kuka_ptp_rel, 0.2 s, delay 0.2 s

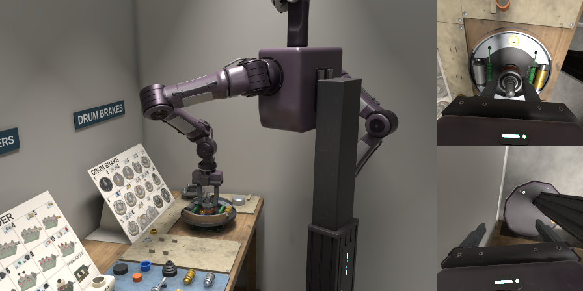R joints -56 1 1 92 0 -35 135, 26 -233 727, 0 -1 -100, -71 71 -1, 110. L joints 73 52 -115 119 -60 -27 91, 306 196 947, 0 0 -100, -88 -48 0, 51. Torso joints 923. Base. Camera -675 1167 1502, 67 -70 -24, -73 -68 -2

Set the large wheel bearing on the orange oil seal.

L: PTP_REL {A1 -0.43, A2 -0.11, A3 -0.16, A4 -0.58, A5 0.62, A6 -0.13, A7 -0.58}
L: GRIP(41.3)
